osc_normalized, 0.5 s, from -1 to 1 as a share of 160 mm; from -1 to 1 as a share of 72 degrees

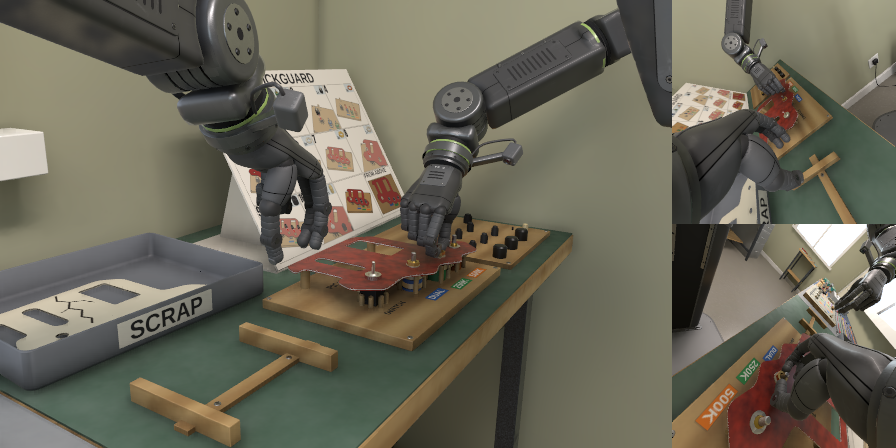R 447 -76 30, -2 5 -100, -42 90 5, 3, tips 14 28 89, 16 51 90, 6 36 57, -8 34 51, -17 33 46. L 383 178 108, 0 0 -100, -38 92 0, 40, tips 13 -13 104, 20 -66 105, 6 -65 105, -8 -34 56, -18 -33 50. Base. Camera -68 461 273, 78 -57 -26, -59 -81 1

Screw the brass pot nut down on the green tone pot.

[0.000, 0.004, 0.003, -0.003, 0.004, -0.016, 0.86, -0.009, -0.051, 0.018, -0.006, 0.051, 0.013, 0.000, 0.000, 0.000, 0.001, -0.001, 0.005, -0.002, -0.001, 0.006, 0.000, 0.000, 0.000, 0.000, 0.000, 0.000, 0.02, 0.000, 0.000, 0.000, 0.000, 0.000, 0.000, 0.000, 0.000, 0.000, 0.000, 0.000, 0.000, 0.000, 0.000, 0.000, 0.000, 0.000, 0.000]
